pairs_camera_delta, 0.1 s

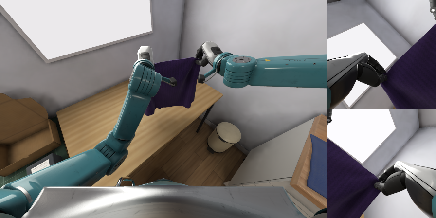R 158 -216 486, -11 -6 99, -12 -99 -8, 0, tips 22 42 123, 22 59 126, 5 54 125. L -66 -187 465, -11 -6 99, 12 99 7, 0, tips 16 -42 123, 21 -57 125, 6 -57 126. Base. Head 0 52. Camera 687, 0 -62 -79

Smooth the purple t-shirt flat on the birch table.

R: position x=+0 y=+0 z=+0 rotation rx=+0.1 ry=+0.0 rz=+0.1 thumb thumb_x=-1 thumb_y=+34 thumb_z=-20 index index_x=-3 index_y=-29 index_z=-15 middle middle_x=+0 middle_y=-12 middle_z=-6 | L: position x=+0 y=+0 z=+0 grip=-1 thumb thumb_x=+5 thumb_y=-35 thumb_z=-20 index index_x=-1 index_y=+27 index_z=-14 middle middle_x=+0 middle_y=+16 middle_z=-8
